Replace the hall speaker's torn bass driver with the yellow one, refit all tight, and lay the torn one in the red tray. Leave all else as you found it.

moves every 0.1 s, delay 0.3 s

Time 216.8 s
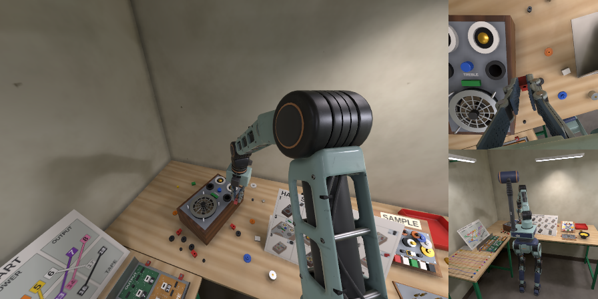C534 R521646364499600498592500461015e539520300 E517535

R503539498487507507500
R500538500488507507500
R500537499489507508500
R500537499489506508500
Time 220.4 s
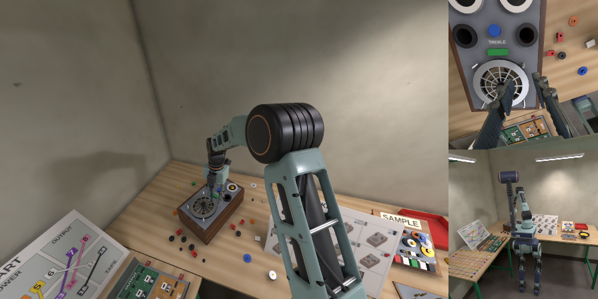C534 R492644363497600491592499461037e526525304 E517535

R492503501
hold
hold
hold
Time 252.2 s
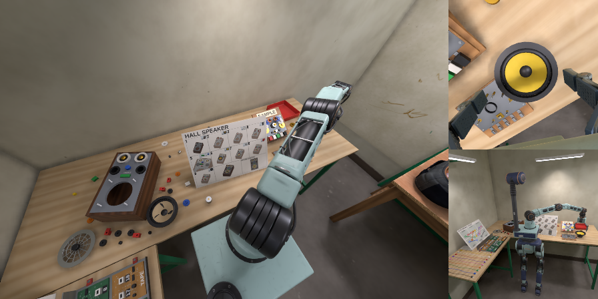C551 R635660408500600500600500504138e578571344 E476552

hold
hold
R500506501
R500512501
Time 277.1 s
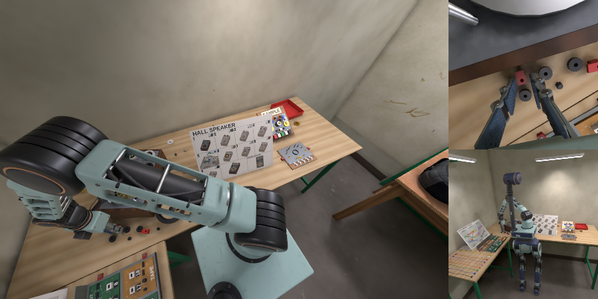C551 R388677281500600500600500501028e447542283 E476552

hold
hold
hold
R500495500500500500495
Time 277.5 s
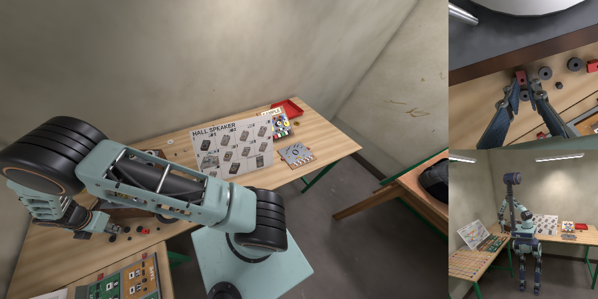C551 R388677281500600500600500501015e447542283 E476552

R500488500
R500480500
R500476500
R500479500
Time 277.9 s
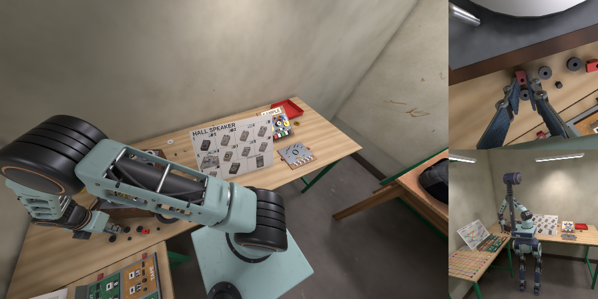C551 R388675281500600500600500501015e447541283 E476552

hold
R500499500
hold
hold
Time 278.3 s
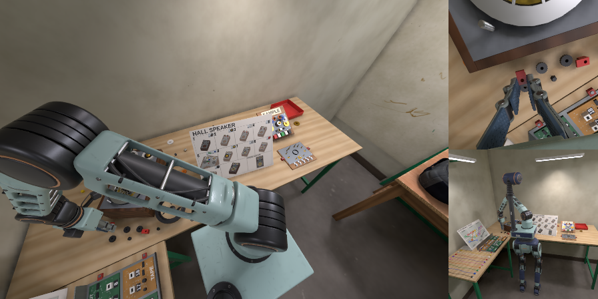C551 R387666281500600500600500501015e450536283 E476552

R500486500500504500500
R500471500500509500500
R500459500500516500500
R500454501500522500500
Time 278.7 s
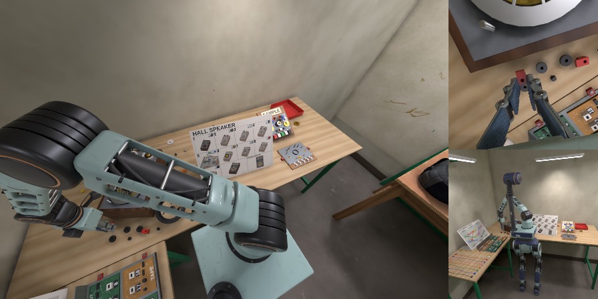C551 R388666281500600500600500501015e450535283 E476552

R498451507500524500500
R497454515500525500500
R495468529499525499500
R494486540499523499500
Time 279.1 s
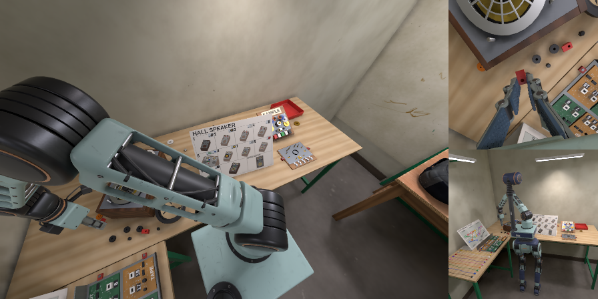C551 R388650281500600500598500478015e457526280 E476552

R493499540500519500500
R495504533500516500500
R497509520501509500500e495507510
R498512509501504500500
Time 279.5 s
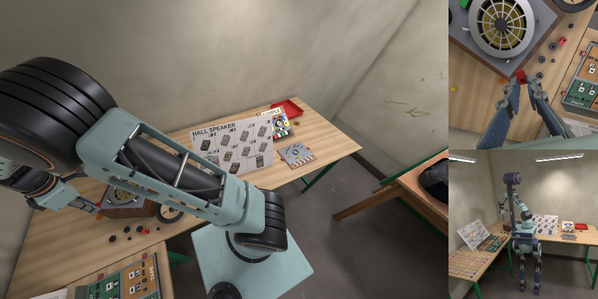C551 R385636295500600499581499441015e461523282 E476552

R499508503
hold
hold
R501504500
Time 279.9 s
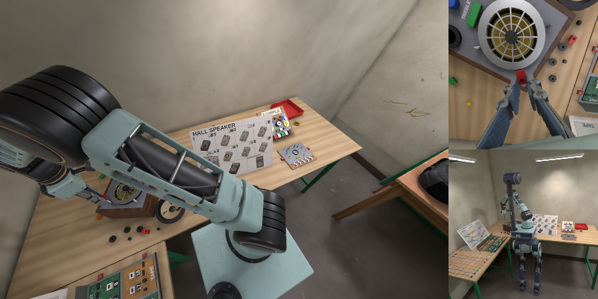C552 R384640302501600500573499432015e458526286 E476552

R501507500
R500508500
R500506500500500501500
R500503500
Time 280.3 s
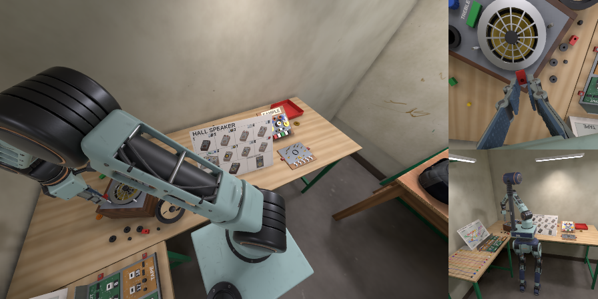C551 R384641302500600500573500432015e458527286 E476552

hold
hold
R500507500
R500513500
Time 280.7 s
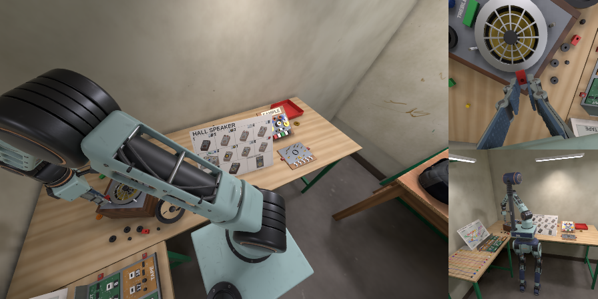C551 R384644302500600500573500432015e457527286 E476552

R500515500
R500512500
hold
R500501500
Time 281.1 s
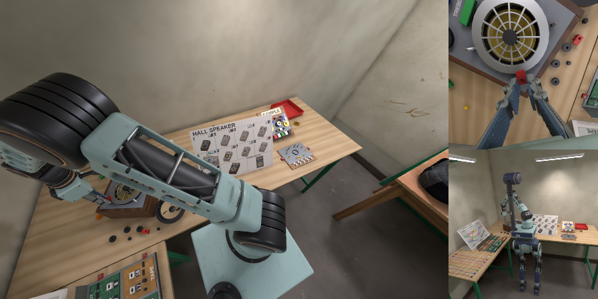C551 R384647302500600500573500432015e456529287 E476552

R500500500
hold
R500500500500500500512
hold
hold
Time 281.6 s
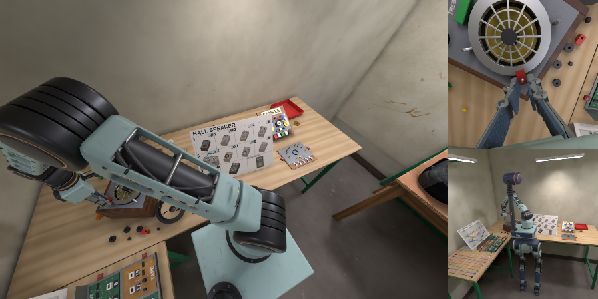C551 R384649302499600500573500432015e455530287 E476552

hold
R500498500
R500490500
R502481499500497500500
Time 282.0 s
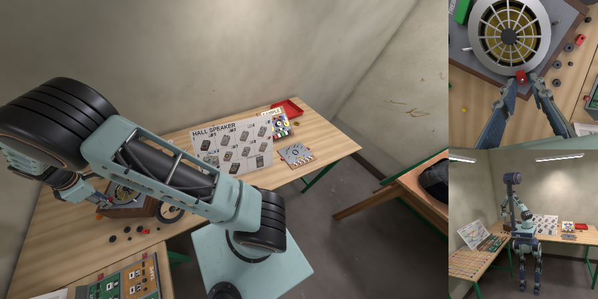C551 R384649302499600500573500432027e455530287 E476552

R510476494500485500500
R520477488500472499500
R531485483500463499500
R538494479500457500500
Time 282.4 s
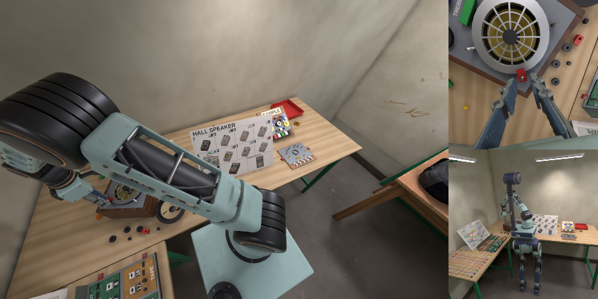C551 R384645302499600500574500433027e457528287 E476552

R541498476500454500500
R541499476500454499500
R540501477500454499500
R540504477500453499500
